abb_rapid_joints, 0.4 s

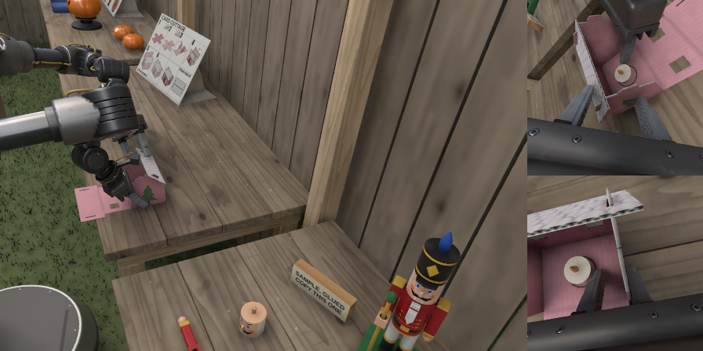R joints 99 -9 -122 115 -69 -39 22, 477 6 17, 57 12 -82, 22 -98 1, 31. L joints 61 49 -64 126 -56 -14 -154, 475 124 89, 28 -67 -69, -70 35 -62, 61. Torso joints 670. Base. Camera 513 -1007 819, 25 78 -57, 97 -24 10
T_ROB_R: MoveAbsJ [98.7,-8.9,-122.3,115.3,-69.0,-38.9,22.3], vmax, fine, tool0;
T_ROB_R: g_MoveTo 31.1;
T_ROB_L: MoveAbsJ [61.3,48.9,-64.4,126.0,-56.0,-14.0,-153.7], vmax, fine, tool0;
T_ROB_L: g_MoveTo 61.2;
Set_torso [670.2];
Set_base [0.0,0.0,0.0];

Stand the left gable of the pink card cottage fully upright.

T_ROB_R: MoveAbsJ [100.8,-9.8,-121.6,119.8,-72.3,-37.6,28.1], vmax, fine, tool0;
T_ROB_R: g_MoveTo 31.0;
T_ROB_L: MoveAbsJ [61.5,48.6,-64.6,125.5,-56.5,-13.6,-153.9], vmax, fine, tool0;
T_ROB_L: g_MoveTo 60.2;
Set_base [-0.1,0.0,0.0];
